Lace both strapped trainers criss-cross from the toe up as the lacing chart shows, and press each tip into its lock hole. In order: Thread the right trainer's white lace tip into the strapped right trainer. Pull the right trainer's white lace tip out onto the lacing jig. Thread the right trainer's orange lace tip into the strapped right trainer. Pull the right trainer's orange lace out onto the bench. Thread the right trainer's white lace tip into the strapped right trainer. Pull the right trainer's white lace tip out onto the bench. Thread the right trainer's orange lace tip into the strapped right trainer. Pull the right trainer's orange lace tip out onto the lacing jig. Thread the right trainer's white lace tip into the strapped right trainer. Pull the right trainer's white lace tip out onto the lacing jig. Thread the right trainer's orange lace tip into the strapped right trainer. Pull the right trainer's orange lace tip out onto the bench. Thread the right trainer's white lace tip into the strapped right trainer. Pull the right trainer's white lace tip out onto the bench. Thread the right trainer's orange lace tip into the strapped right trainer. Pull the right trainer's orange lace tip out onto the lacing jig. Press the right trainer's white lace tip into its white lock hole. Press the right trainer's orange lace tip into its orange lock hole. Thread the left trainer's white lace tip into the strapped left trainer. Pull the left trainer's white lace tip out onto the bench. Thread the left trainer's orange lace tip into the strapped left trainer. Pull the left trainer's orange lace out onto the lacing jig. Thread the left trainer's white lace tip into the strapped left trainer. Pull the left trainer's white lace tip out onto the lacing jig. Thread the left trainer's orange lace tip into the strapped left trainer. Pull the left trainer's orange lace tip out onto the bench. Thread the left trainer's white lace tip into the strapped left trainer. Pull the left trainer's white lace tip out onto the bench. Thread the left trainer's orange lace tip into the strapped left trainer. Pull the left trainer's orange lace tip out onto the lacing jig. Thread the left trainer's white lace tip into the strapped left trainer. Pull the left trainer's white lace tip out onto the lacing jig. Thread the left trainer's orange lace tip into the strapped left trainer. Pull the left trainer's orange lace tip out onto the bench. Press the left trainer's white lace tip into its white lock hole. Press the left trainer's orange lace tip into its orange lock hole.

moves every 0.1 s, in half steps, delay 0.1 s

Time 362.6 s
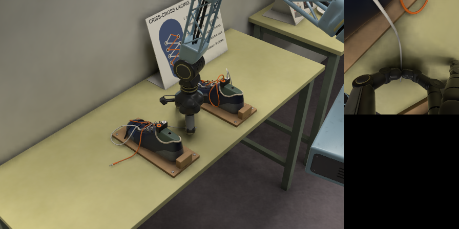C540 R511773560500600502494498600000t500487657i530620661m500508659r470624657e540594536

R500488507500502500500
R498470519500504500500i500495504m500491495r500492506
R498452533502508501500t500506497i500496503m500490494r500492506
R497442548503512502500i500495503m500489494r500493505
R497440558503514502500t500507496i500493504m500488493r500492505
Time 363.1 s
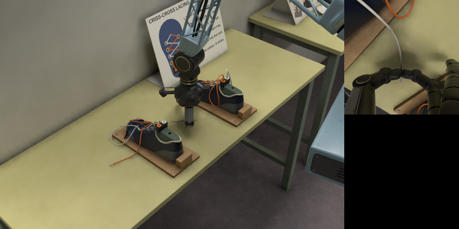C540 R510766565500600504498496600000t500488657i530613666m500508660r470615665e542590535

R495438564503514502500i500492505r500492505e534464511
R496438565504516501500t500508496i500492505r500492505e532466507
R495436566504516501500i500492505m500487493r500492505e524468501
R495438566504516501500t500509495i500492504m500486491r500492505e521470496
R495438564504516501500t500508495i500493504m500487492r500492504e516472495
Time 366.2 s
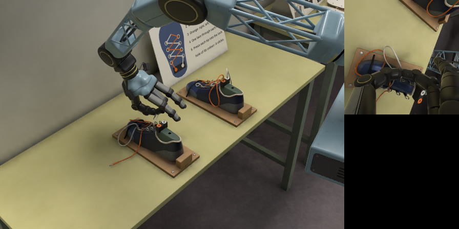C540 R483746550544590497583458463000t500489659i530591677m500508661r470591678e508608486

R488500476
R482502464
R482504461
R487508470
R492512484500502500500
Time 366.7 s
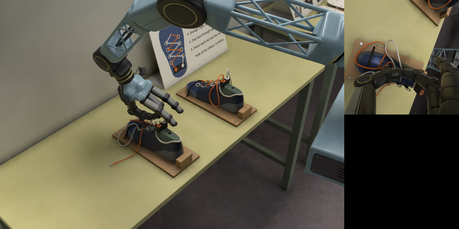C540 R479747543544590497583458463000t500489659i530594677m500508661r470593677e507608482

R496512492
hold
hold
hold
R496500495
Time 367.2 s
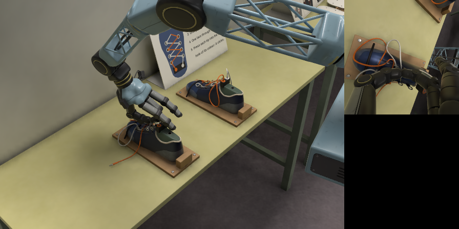C540 R478749542544590497582458462000t500489659i530594677m500508661r470593677e506609481

R496500489
R494500485
R494500485
R494500485
R495502484499500502500
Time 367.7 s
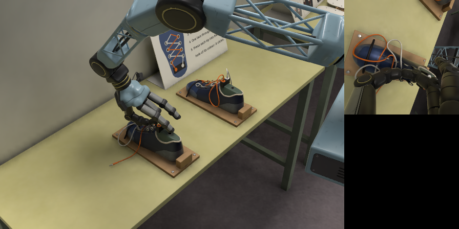C540 R477749539544590497582458462000t500489659i530594677m500508661r470593677e506609479

R495502486492500504500
R497502490488502506500
R500502497491502506500t500510493i500501500m500483489r500501499
Rt500509494m500485490
hold
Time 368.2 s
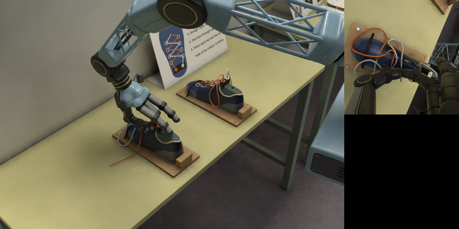C540 R476750536541591491584459464000t500489659i530594676m500508661r470594677e507608482

hold
hold
Rt500508494i500502499m500486491r500503499
Rt500502497i500513493m500494495r500512494
Rt500495499i500520489m500504498r500522488
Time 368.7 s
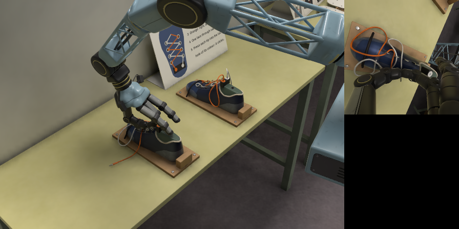C540 R476750536541591491584459464000t500489659i530596676m500508661r470596676e507608482

Rt500493500i500526483m500509499r500521487
Rt500493500i500519486m500510500r500516489
Rm500506501r500512491
Rm500502500
R500500500t500497500i500502498
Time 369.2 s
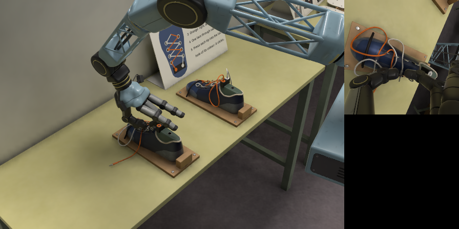C540 R476749536541591491584459464011t500482658i530623658m500517660r470622659e507608482

hold
hold
R499498502i500502498
R496492502t500499501i500503497
R494484501499496502500t500500501
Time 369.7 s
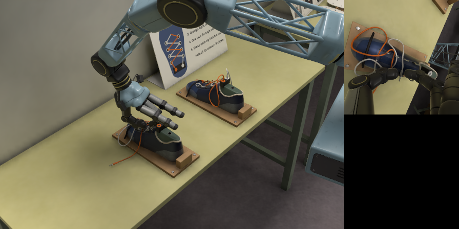C540 R476749536541591491584459464013t500480657i530622659m500516660r470624657e507608482

R493474500499488504500
R493470500497468510500t500501500
R497472498494440521500t500501500
R501478496490418523500
R504484495489408522500
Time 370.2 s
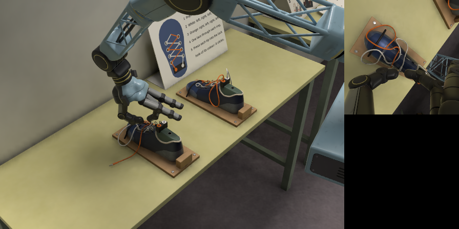C540 R474743536533594499594467494013t500481658i530622659m500516660r470624657e509598480

R501492496487404518500
R498494496484404515500e540444547
R498494496482404511500
R500494497480404507500
R498496496478404503500
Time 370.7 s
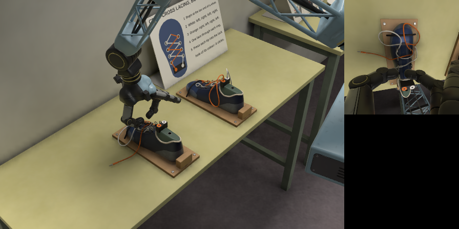C540 R473741535516598506566484573012t500481658i530622659m500516660r470624657e519582488

R498496496477404500500
R498496499476404495500
R497496498479404492500
R495496496481404488500
R495498494484404485500e505522536
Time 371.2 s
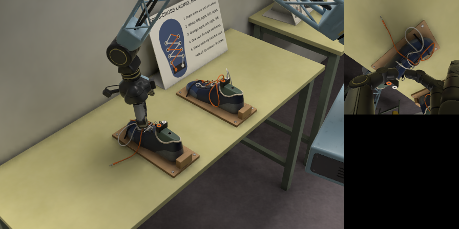C540 R473740534517598501484502599012t500481658i530622659m500516660r470624657e526581504

R496502495486404482500
R498512496490404483500
R500516497494420485500
R500510497499458492500
hold
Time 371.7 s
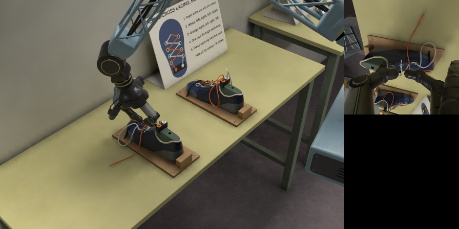C540 R472742533528596510420517558012t500481658i530622659m500516660r470624657e525586508

R502500501500500500500
hold
hold
R497518490509516492500
R495536484518530486500
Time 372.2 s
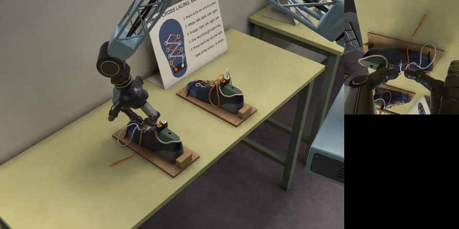C540 R472742533528595511420517558012t500481658i530622659m500516660r470624657e524587508

R496544482516526485500
R502534491510516490500
R510524500506508495500
R508518503
R503512500500500500500
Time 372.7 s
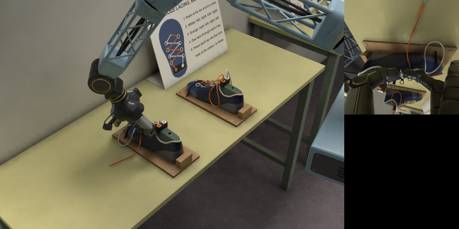C540 R473751531539591515433517572012t500481658i530622659m500516660r470624657e516598501

hold
hold
hold
Rt500502500i500502498m500498500
Rt500505500m500495500
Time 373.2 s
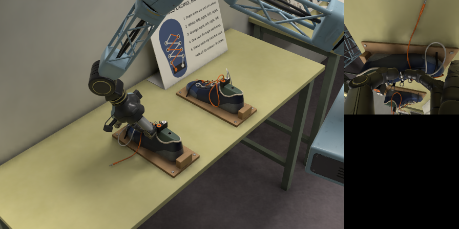C540 R473752531539591515433517572012t500481658i530622659m500516660r470624657e515599501

hold
Rt500505500i500503497m500495500
Rt500504500m500495500
Rt500504500m500495500
Rt500501499m500496498
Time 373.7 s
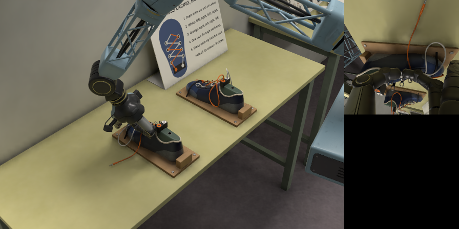C540 R473752531539591515433517572001t500487658i530621660m500510660r470624657e515599501

Rt500507495i500501499m500486491r500496504
Rt500513490i500497502m500478483r500493506
Rt500515489i500493505m500476482r500493506
Rt500515491i500493505m500479486r500492506
Rt500512493i500496503m500482489r500492506
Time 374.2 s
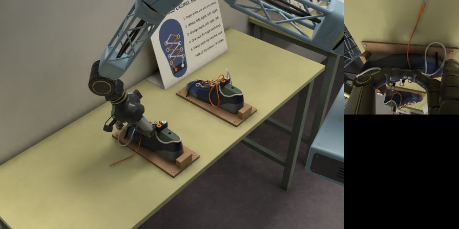C540 R473752531539591515433517572000t500489656i530612667m500506658r470618663e515599501

Rt500510494i500501499m500485491r500492506
Rt500508495i500504497m500488493r500492505
Rt500506497i500506496m500492496r500496502
Rt500503498i500508495m500495498r500500499
R501500498t500501499i500509494m500499500r500502498
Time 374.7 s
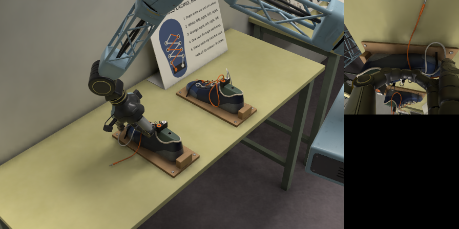C540 R473752531539591515433517572000t500489657i530609670m500506659r470607670e515599501

R498500496i500507494r500505497
R494498491i500506495r500506497
R491498488t500503499i500503497m500498499r500506496
R489498484i500499500
R486502479499500504500i500499501m500497499r500504496
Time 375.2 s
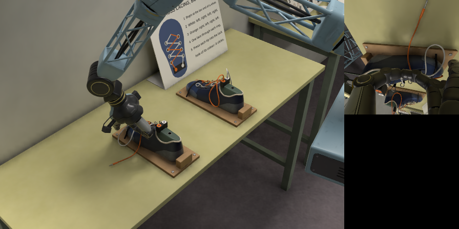C540 R472752529539591515433517572000t500489657i530617663m500506659r470615665e515599500

R481502476497498508500t500503498i500499501m500495498r500506495
R480506473495498514500
R479510472493498520500t500504498i500498501r500506495
R476512465493496522500
R472512457493492522500
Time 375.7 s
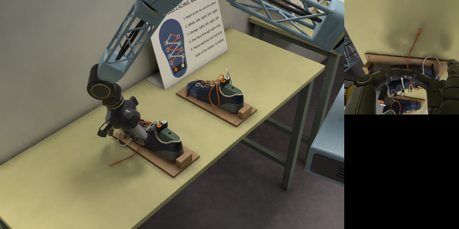C540 R466754522528595511430512570000t500489658i530615665m500506660r470614666e515597499

R470514447496490522500e503484490
R469518444499490522500e497488480
R467518440499490522500
R467518440499490522500
R467518440499488522500
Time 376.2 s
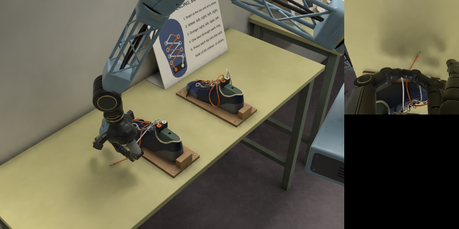C540 R457758508509599511423500563000t500489658i530615665m500507660r470614666e515594495

R466518442499488522500
R469520442499490522500
R471520448498490519500
R484520468498492516500
R498518493499494512500
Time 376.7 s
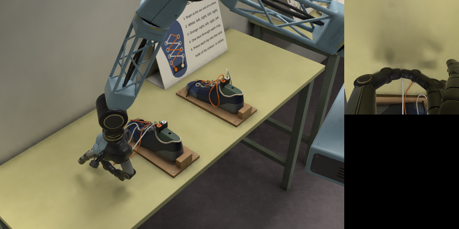C540 R449763493491599509418487556000t500489658i530615665m500507660r470614666e512594484

R514518518
R525520534
R526522539
R522522537
R516522525
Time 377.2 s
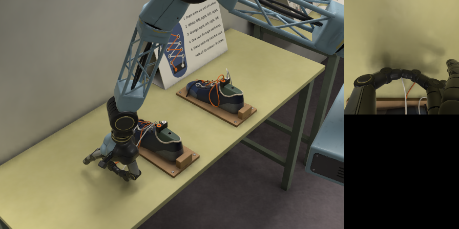C540 R453769499487599509417484554000t500489658i530615665m500507660r470614666e512596486

R511520516
R505514506
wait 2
Rt500503498m500496498
Rt500502499m500497499r500504497
Rt500501500m500499500r500502499
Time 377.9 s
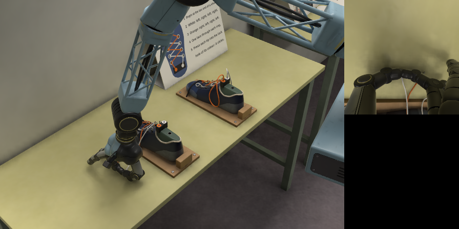C540 R455772502487599509417484554000t500489658i530615665m500507660r470614666e511599489

Rt500499500m500501500r500501500
Rr500499501
Rt500498500m500501500
Rt500498500m500502500
Rt500495500m500504500
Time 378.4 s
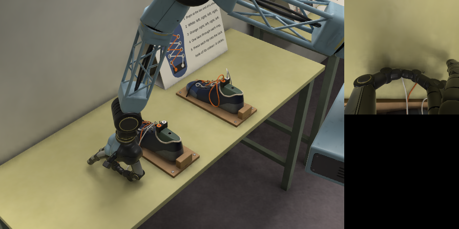C540 R455772502487599509417484554000t500489657i530615665m500508660r470615665e511599489

Rt500491501i500503498m500509500r500503498
Rt500489501i500506495r500506495
Rt500489501i500508494r500507494
Rt500491501i500507495m500502500
hold
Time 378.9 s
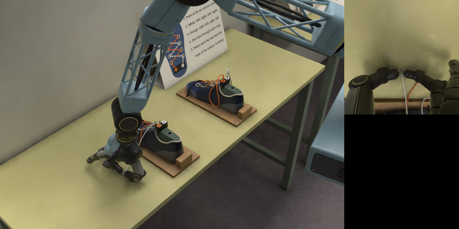C540 R455772502487599509417484554012t500481657i530620661m500516660r470618663e511599489

Rt500495502i500502498r500505496
Rt500497503
R502500501t500498503r500505496
R498490506498504499500t500499503
R495480514497508498500t500500503
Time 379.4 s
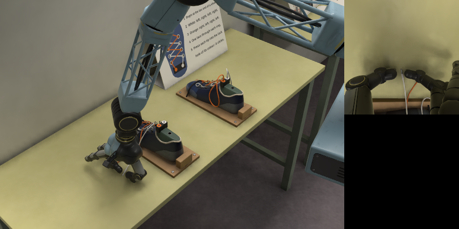C540 R455772502487599509417485554016t500477657i530624657m500516660r470623659e512598489

R487474530495514494500t500502501r500502498
R480474547492522491500t500505499
R472476564488532489500e526520582
R473480570487534488500e523532580
R481488548492522491500t500502499e515526554
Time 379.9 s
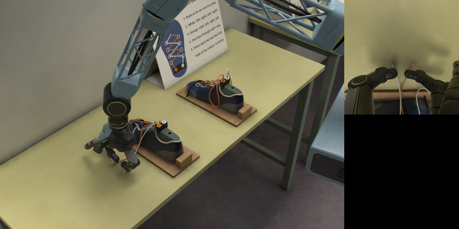C540 R451766511494600505427493568014t500479659i530625657m500516660r470623659e516599502

R491494518e506512522
R498498499500502500500e500502503
Re498500499
hold
hold
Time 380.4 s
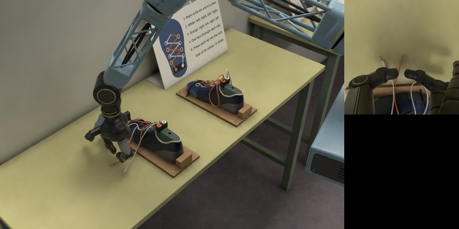C540 R449764517499600502434498575012t500481658i530625657m500516660r470623659e518602508

hold
R500518497500514500500
R499536494500526500500
R499540492500526500500
R498530493500516500500
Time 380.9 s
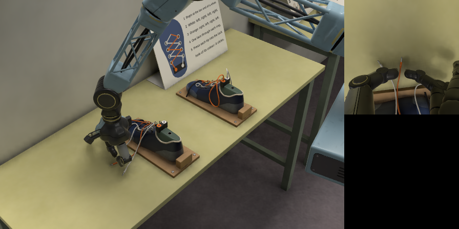C540 R449769517499600501443498582012t500481658i530625657m500516660r470623659e516605507

R501522498500508500500
R500518500
hold
R500508500
Rm500501501
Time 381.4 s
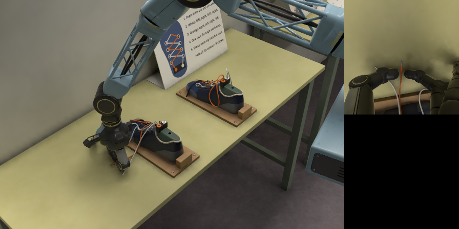C540 R448773516499600501448499585011t500482657i530625657m500516659r470623659e514609505

Rt500499502
Rt500500501m500500501r500502498
Rt500503501m500496501
Rt500504501
Rm500496501
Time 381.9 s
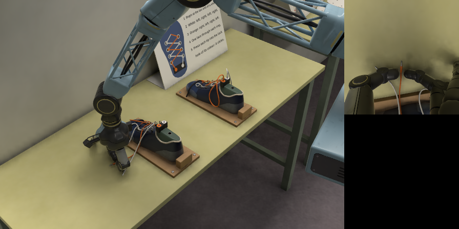C540 R448773516499600501448498585008t500483657i530625657m500514659r470622659e514609506

Rt500503501m500496501
Rt500503501m500496501
Rt500503501m500496501
Rt500503501m500497501
Rt500501500i500499501m500497499r500502498
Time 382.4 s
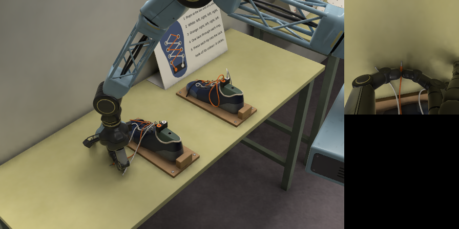C540 R448772516499600501448498585000t500487657i530625657m500509659r470622659e514609505

Ri500497503m500496498r500500499
Rt500502499i500495504m500495498r500499500
Ri500495505
Ri500495504r500501499
hold
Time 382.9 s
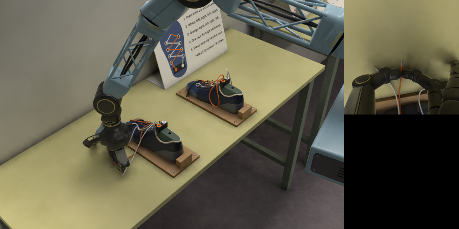C540 R448773516499600502448498585000t500487657i530620661m500508659r470619662e514609505

R501506498t500503499i500497502m500494497r500501500
R495492494500496500500i500496503m500493497
R486476489500492500500t500504498i500495504m500493496r500499500
R470460480502486501500t500505498m500492496r500498502
R458450476504482501500t500506497i500496502m500491495r500495504
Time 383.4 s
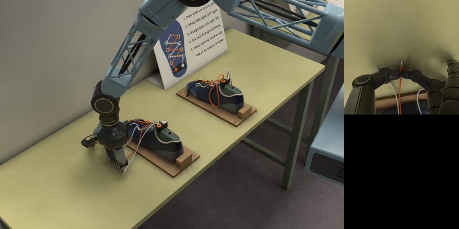C540 R446770515499600502445497583000t500487657i530615665m500508660r470618662e514607504

R448448469504478501500i500497502m500490494r500494504
R444446465504474501500t500507497m500489494r500497502
R442444467506474502500t500507496i500498501m500488493r500498501
R442444464506474502500t500508496i500498502r500497502
R442448464505474504500t500508495i500498502m500486492r500496503
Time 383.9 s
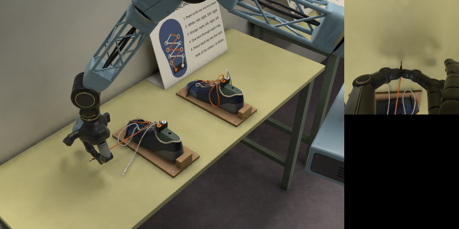C540 R432755507496600506428493570000t500488658i530611667m500508660r470613666e513602497

R446450469505470504500
R464456485506462505500t500509495m500485491r500497502
R484464501505452506500t500510494i500500499m500484490
R512478524507436508500e530470547
R534488545507424510500t500511494i500499500m500483489r500497501
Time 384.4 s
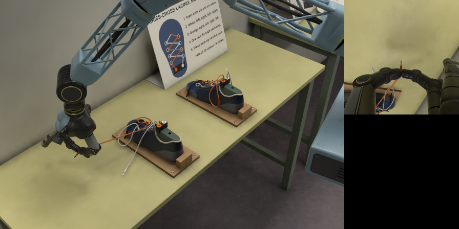C540 R423744503490599509409487540000t500488658i530609669m500508660r470608669e514597494

R549496554504422511500t500511493i500496503m500482488
R554500555502424511500t500512493i500495503m500481488r500497502
R549502554500428510500
R544504551500436510500t500513492i500496502m500480486r500498502
R541504546498442509500m500479485r500497501
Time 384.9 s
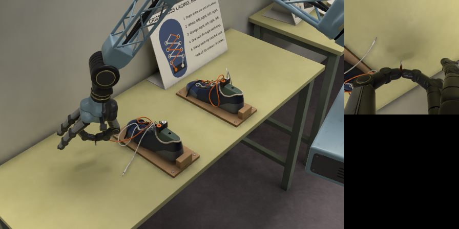C540 R434743516477597501406478472000t500488658i530604671m500508661r470605671e527591516

R540504540497442508500
R536500539497442508500t500514491i500497501m500477484r500498501
R535500536494442508500i500497502r500498501
R534500535494442508500t500515490i500497502m500476483
R535500534492442507500t500516490i500498501r500497501
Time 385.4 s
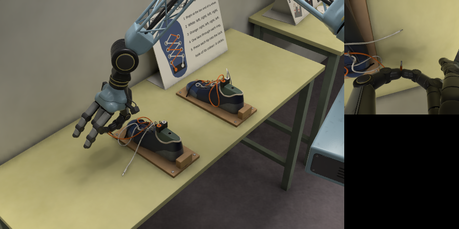C540 R444744525473595486435471430000t500488658i530601673m500508661r470601673e546599544

R533500530494440505500t500516489i500497501m500475481r500497501
R530500527494438505500
R532498524492436504500t500517488i500498501m500473480r500498501e555588554
R539498522491434506500
R546498519490432503500i500498501m500472479r500498502
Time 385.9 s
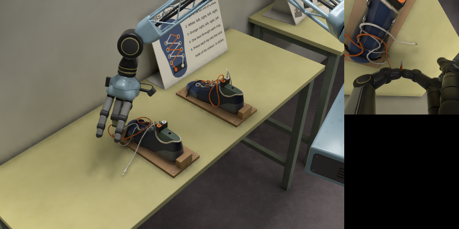C540 R453743532482593468484466408000t500488658i530598675m500508661r470598674e564619563

R556500515490428503500
R566502509492426501500
R568506503493438500500t500518488i500498501r500498501
R560508500494454498500
R538510496495474496500e505518504
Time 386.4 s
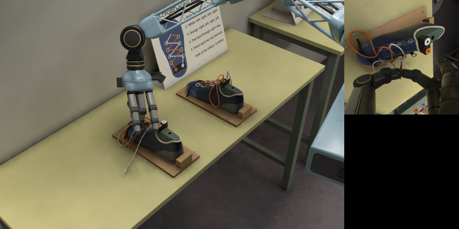C540 R469743536502590457539460417000t500488658i530596676m500508661r470596676e571631568

R515506496e502514501
hold
hold
hold
hold
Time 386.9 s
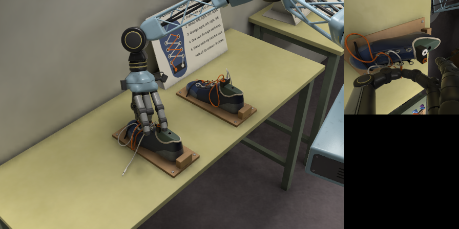C540 R472744535507590456544458421000t500488658i530595676m500508661r470595676e572634569

hold
hold
hold
hold
hold
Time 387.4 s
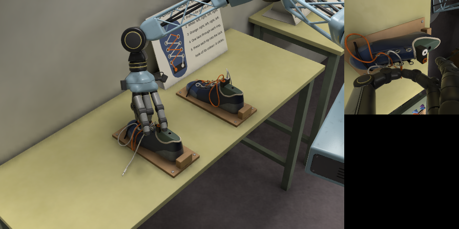C540 R472744535507590456544458421000t500488658i530595676m500508661r470595676e572634569

R507506508
R510514513
R512522511
R506524505
R502518501
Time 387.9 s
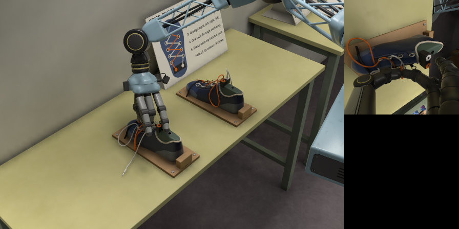C540 R474748537507590456544458421000t500488658i530595676m500508661r470595676e573635570

hold
R500500500
hold
hold
R506500502
R511498506
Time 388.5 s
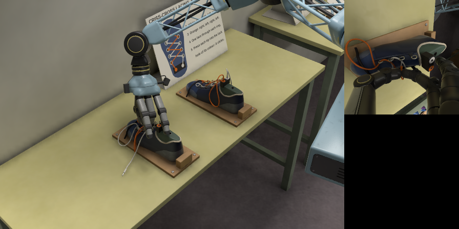C540 R474749537507590456544458421000t500488658i530595676m500508661r470595676e573636570

R515500506
R515500506
R515502506
R514502508501500498500
R512502507506498495500
